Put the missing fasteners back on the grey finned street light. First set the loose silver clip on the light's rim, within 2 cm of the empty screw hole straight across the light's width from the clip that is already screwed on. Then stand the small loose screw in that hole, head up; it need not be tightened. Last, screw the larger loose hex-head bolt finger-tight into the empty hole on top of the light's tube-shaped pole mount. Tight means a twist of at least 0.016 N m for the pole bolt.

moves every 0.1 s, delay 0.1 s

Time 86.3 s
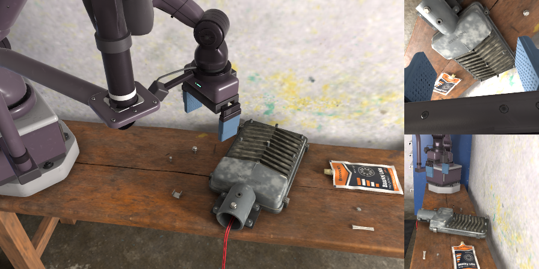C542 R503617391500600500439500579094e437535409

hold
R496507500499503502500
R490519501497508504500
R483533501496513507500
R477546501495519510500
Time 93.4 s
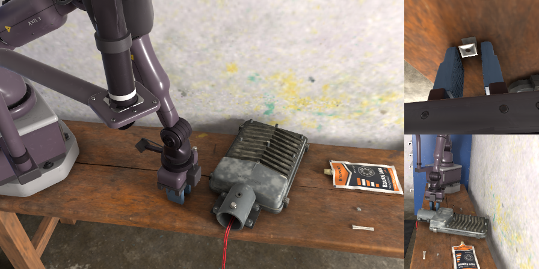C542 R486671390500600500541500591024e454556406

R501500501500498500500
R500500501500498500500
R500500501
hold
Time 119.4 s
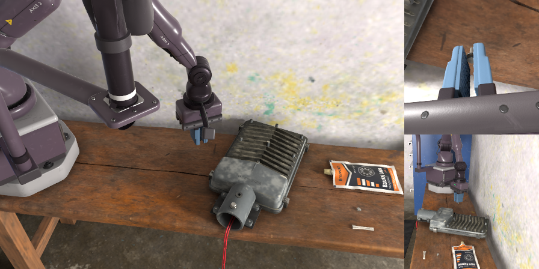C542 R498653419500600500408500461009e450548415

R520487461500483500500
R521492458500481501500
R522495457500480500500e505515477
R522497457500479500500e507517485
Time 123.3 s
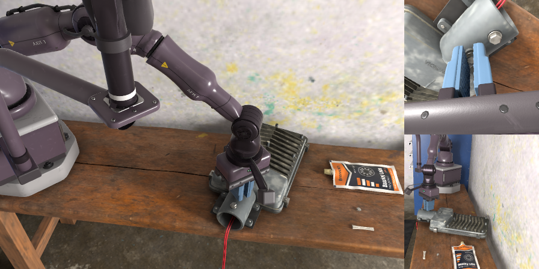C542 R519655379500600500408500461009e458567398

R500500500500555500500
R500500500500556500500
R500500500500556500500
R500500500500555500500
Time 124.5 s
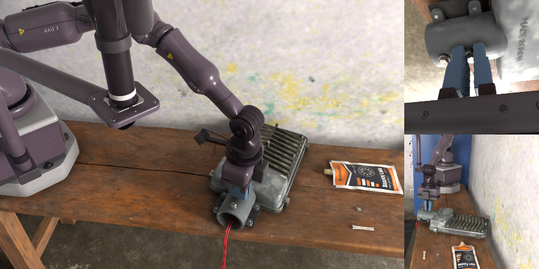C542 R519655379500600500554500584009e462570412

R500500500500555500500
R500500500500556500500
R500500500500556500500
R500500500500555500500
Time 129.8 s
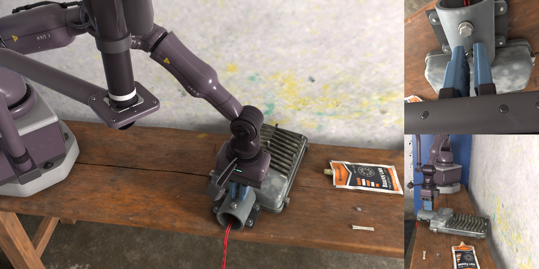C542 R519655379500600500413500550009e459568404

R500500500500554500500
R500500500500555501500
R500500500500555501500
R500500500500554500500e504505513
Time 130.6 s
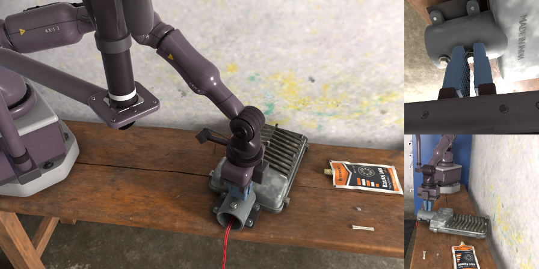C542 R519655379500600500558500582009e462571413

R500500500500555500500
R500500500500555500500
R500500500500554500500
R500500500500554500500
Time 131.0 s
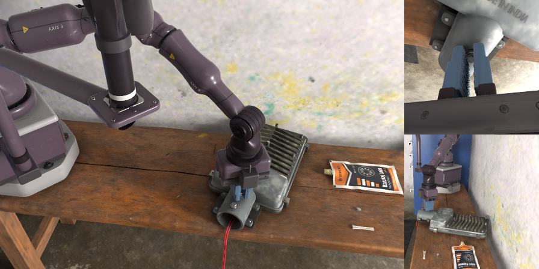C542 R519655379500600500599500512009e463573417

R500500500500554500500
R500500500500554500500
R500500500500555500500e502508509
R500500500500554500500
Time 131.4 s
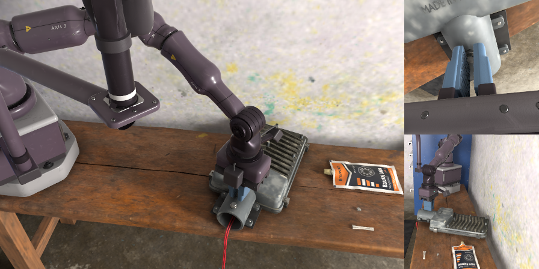C542 R519655379500600500576500435009e464576419

R500500500500550500500
R500500500499543500506
R500500500499525500500
R500500500500505500500
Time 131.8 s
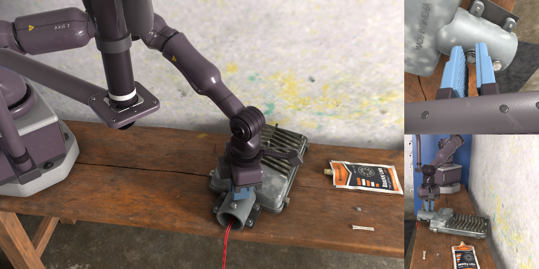C542 R519655379500600500511500401015e464578422

R500500500500482500500
R500500500500462500500
R500500500500450500500
R500500499500445500500e499496495
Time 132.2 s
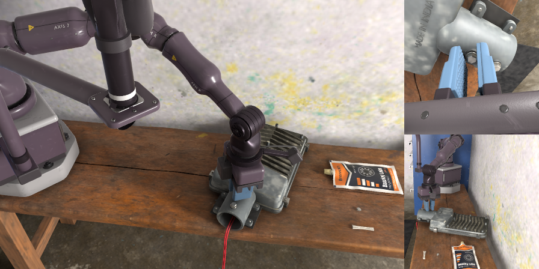C542 R519655379500600500533500406015e464577421

R500500500500443500500
R500500501500443500500
R500500500500443500500
R500500499500443501500
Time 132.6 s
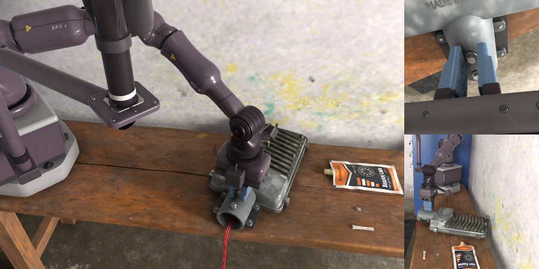C542 R519655379500600500593500463015e463575419

R500500500500443500500
R500500500500443500500
R500500500500443500500
R500500500500443500500e498496493
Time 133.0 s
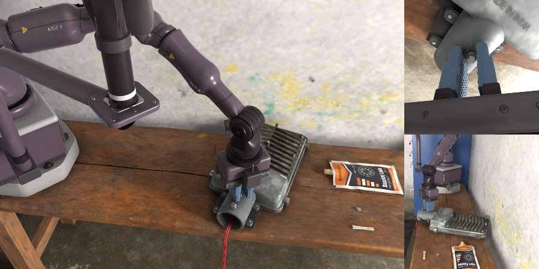C542 R519655379500600500588500547015e462572415

R500499500500443500500e498496493
R500500500500443500500e498496491
R500500500500443500500
R500500500500442500500
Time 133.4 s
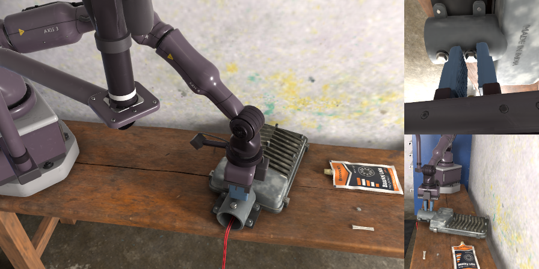C542 R519655379500600500521500598015e461570411

R500500500500443500500
R500500500500444500500
R500500500500448500500
R500500500500455500492
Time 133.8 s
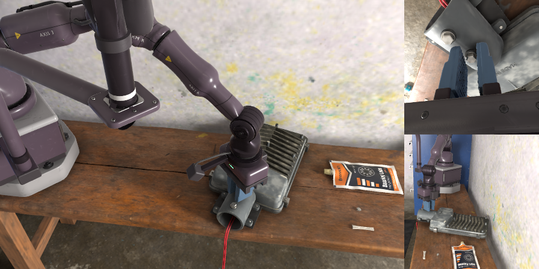C542 R519655379500600500439500579015e460568406

R500500500500473500500
hold
hold
hold
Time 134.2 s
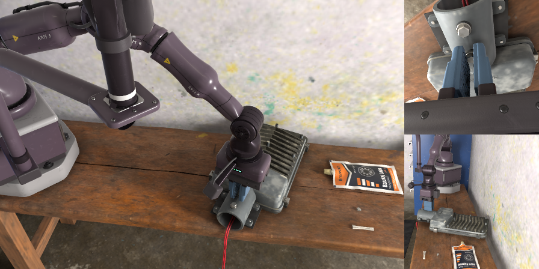C542 R519656379500600500411500546009e459568403

hold
R500500500500519500500
R500500500500539500500
R500500500500550500500
R500500500500555500500
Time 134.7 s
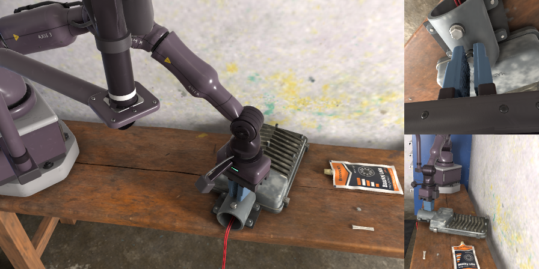C542 R519656379500600500428500570009e460568405

R500500500500557501500
R500500500500557500500e504505514
R500500500500557500500
R500500500500557500500
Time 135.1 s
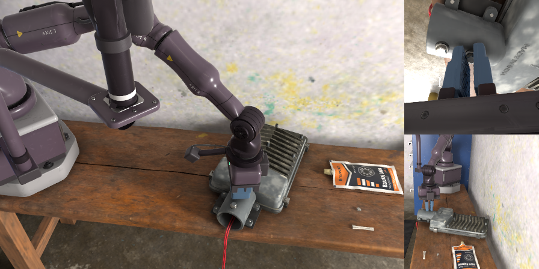C542 R519656379500600500505500600009e461570410

R500500500500557500500
R500500500500557500500
R500500500500557500500
R500500500500557500500
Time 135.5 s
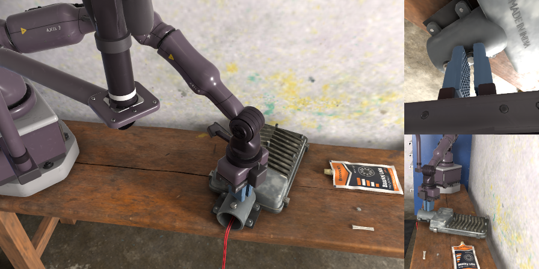C542 R519656379500600500580500560009e462572414

R500500500500557500500
R500500500500557500500
R500500500500557500500
R500500500500558500500e502508510
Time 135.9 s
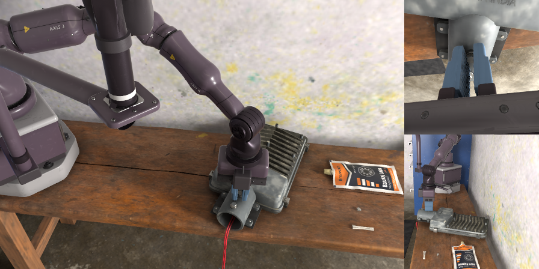C542 R519656379500600500597500478009e463574418

R500500500500558500500e502509510
R500500500500556500500
R500500500500552500500
R500500500500545500506
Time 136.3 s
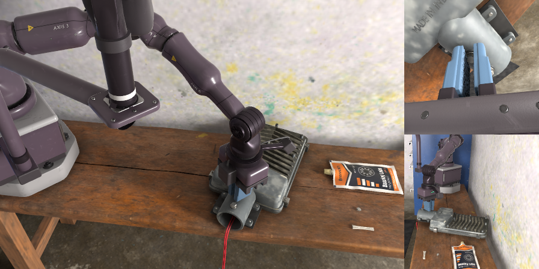C542 R519656379500600500545500411009e464578421

R500500500500527500500
R500500500500506500500
R500500500500481500500
R500500500500462500500
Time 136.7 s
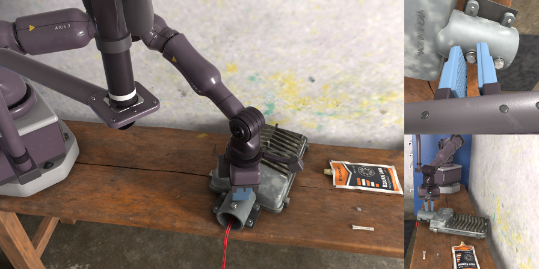C542 R519656379500600500505500400015e464579422

R500500500500451500500
R500500500500445500500e499496496
R500499500500443500500
R500500500500443500500
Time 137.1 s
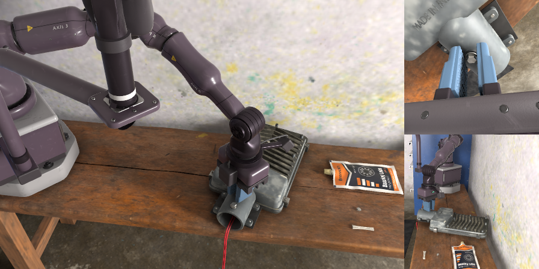C542 R519656379500600500568500427015e464577420

R500500500500443500500
R500500500500442500500
R500500500500443500500
R500500500500443500500
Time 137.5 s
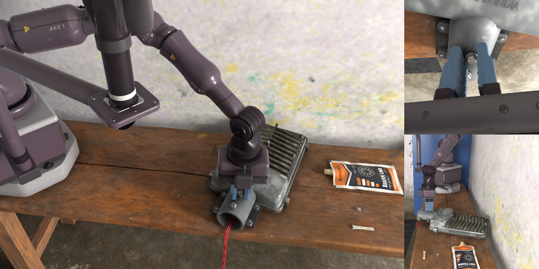C542 R519656379500600500600500506015e463574417

R500499500500443500500
R500500499500443500500e498496493
R500500500500443500500
R500500501500443500500
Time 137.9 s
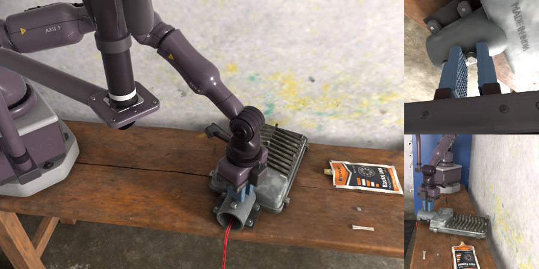C542 R519656379500600500560500580015e462571413

R500500500500443500500
R500500499500443500500
R500500500500443500500
R500500500500443500500
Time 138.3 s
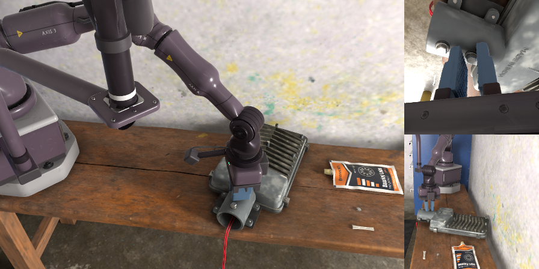C542 R519656379500600500478500597015e461569409

R500500500500447500500
R500500500500456500492
R500500500500474500500
R500500500500491500500
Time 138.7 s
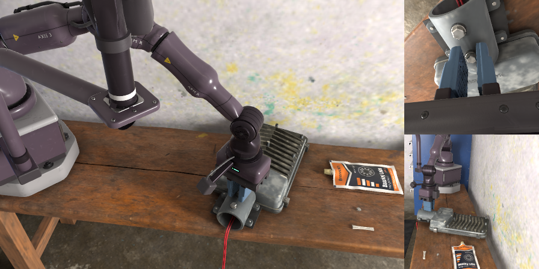C542 R519656379500600500415500553010e459568404

hold
R500500500500503500500
R500500500500520500500
R500500500500538500500
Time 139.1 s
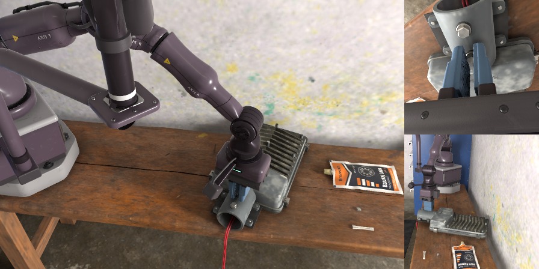C542 R519656379500600500412500547009e459568403

R500500500500549500500e504503513
R500500500500555500500
R500500500500557500500
R500500500500557500500
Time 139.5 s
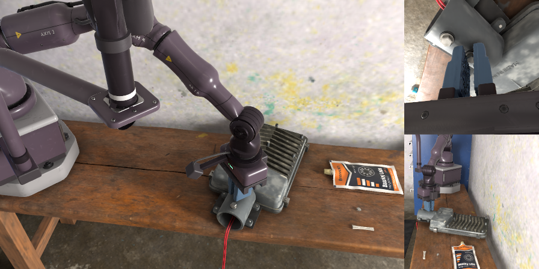C542 R519656379500600500463500593009e461569408

R500500500500557500500
R500500500500557500500
R500500500500557500500
R500500500500557500500
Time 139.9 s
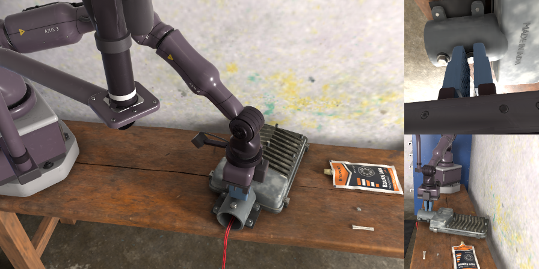C542 R519656379500600500547500588009e462571412

R500500500500557500500
R500500500500557500500
R500500500500557500500e503508511
R500500500500557500500
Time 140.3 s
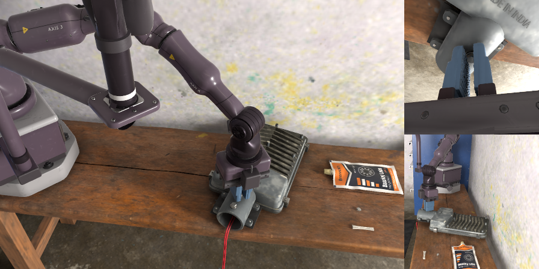C542 R519656379500600500598500521009e463573416

R500500500500557500500
R500500500500557500500
R500500500500557500500
R500500500500557500500
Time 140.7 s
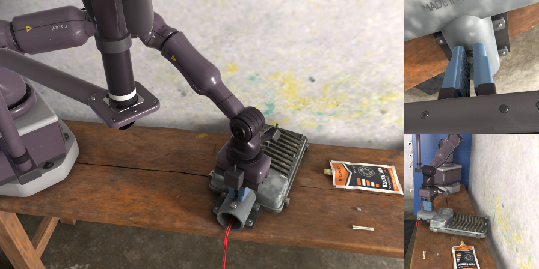C542 R519656379500600500579500438009e464576420

R500500500500553500500
R500500500500545500500
R500500500500527500500
hold
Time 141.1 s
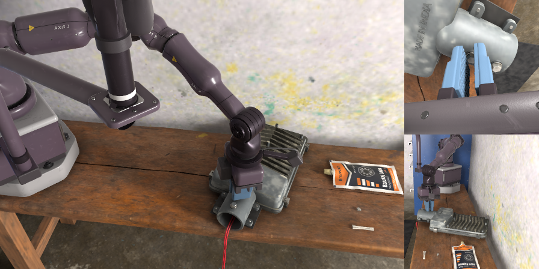C542 R519656379500600500512500401010e464578422

hold
R500500500500500500500
R500500500500500500512
hold
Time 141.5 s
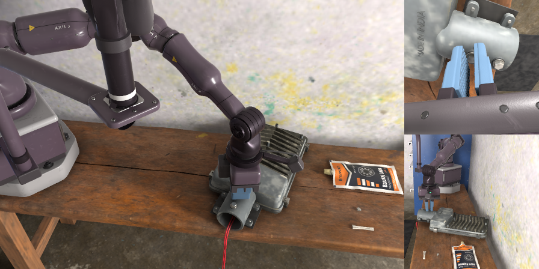C542 R519656379500600500505500400010e464579422

hold
hold
R500499500
R500496500
R500492500500499500528
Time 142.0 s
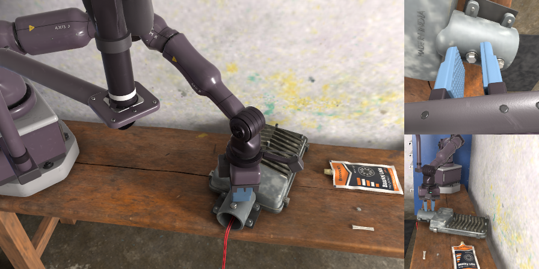C542 R519655379500600500505500400022e464579422

R499489500500494500500e499495504
R498488500500486500500
R497487501500474500500
R496486502500465500500
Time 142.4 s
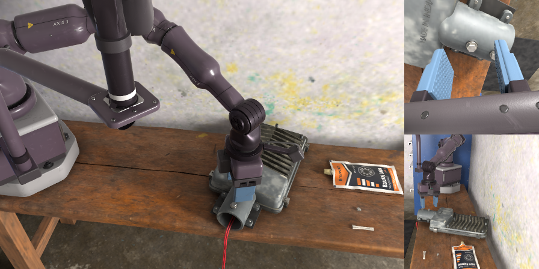C542 R518651379500600500520500402050e464576423

R497488502500467500500
R497491502500472500500
R495494509500477500500
R492496519500480500500
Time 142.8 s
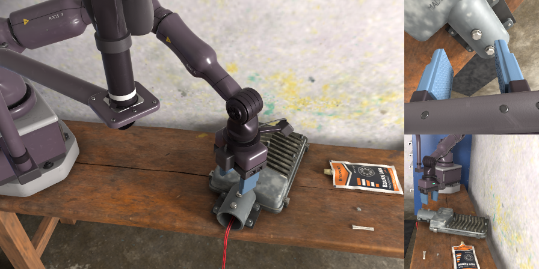C542 R517646380500600500563500422050e462570423

R489496530500475501500
R486495538500469501500
R484495542500466500500
R483495540500466500500e483478524
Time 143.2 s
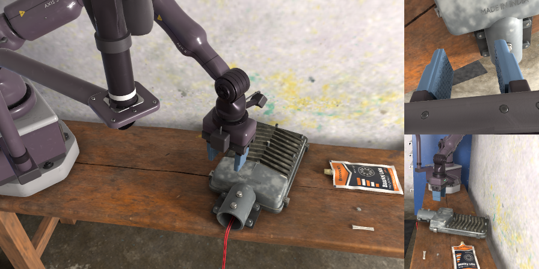C542 R511644394500600500589500454050e458562431

R486495532500472500500
R490496522500480500500
R495498511500490501500
R499500504
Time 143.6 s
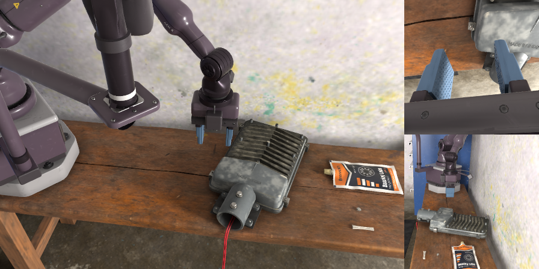C542 R506642407500600500600500490050e451553439

R500500500500500500500
R500500500
hold
hold
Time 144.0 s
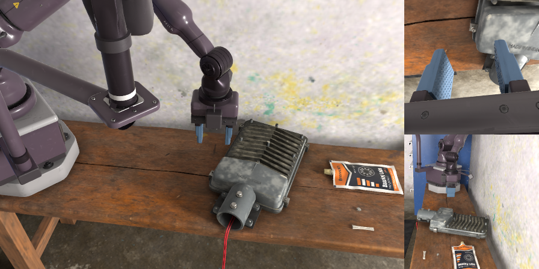C542 R506642407500600500600500491050e451553439

hold
hold
hold
hold
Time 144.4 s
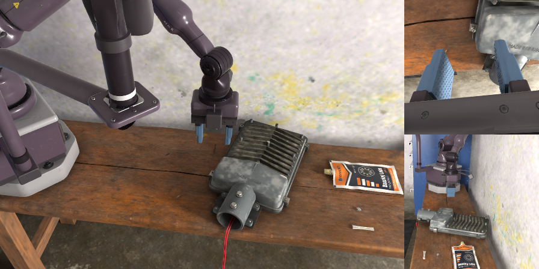C542 R506642407500600500600500491050e451553439

hold
hold
hold
hold
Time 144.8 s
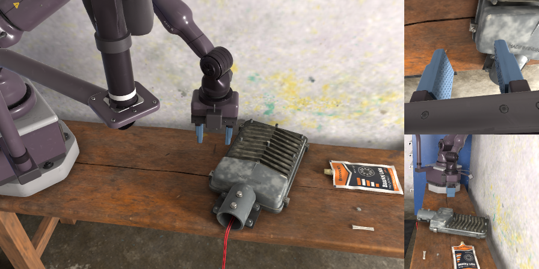C542 R506642407500600500600500491050e451553439

done
